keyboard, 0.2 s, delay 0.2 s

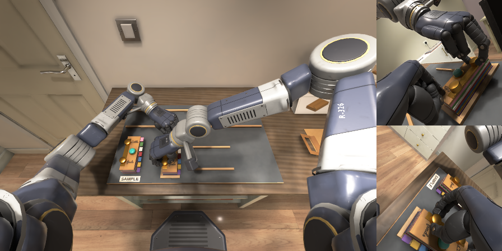R -84 526 217, 0 100 0, -100 0 -9, 16, tips 15 32 124, 23 62 125, 6 63 125, -10 42 56, -22 42 51. L -65 536 321, 36 86 -36, -71 50 49, 0, tips 21 -44 81, 17 -50 125, 6 -44 74, -10 -40 66, -22 -39 59. Base. Head 0 54. Camera 1482, 0 81 59, 100 0 0

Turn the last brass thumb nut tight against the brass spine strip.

R> s1 e8 x15 L> a1
